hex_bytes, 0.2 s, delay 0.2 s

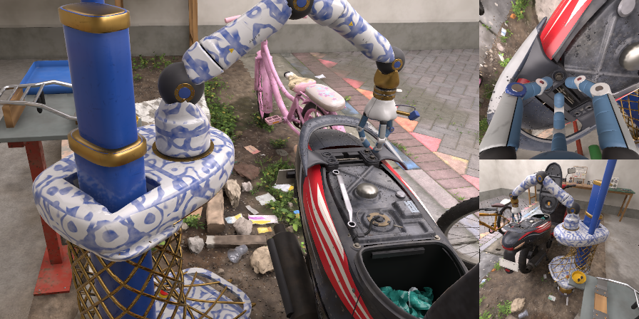R 410 624 1225, 0 100 0, -87 0 -49, 24, tips 0 -20 147, 17 10 147, -17 10 147. Base. Camera 705, 1 49 87, 100 -3 0

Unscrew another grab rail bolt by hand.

8007FF883800800800D50800800800800800800800800800800800800
